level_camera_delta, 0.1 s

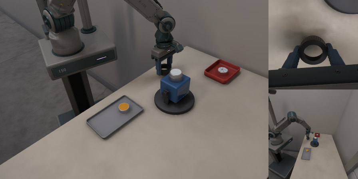R 92 603 819, 1 100 -1, -76 0 -65, 57. Camera 637, -5 66 75, 100 7 0

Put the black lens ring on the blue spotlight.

R503464483500497500491
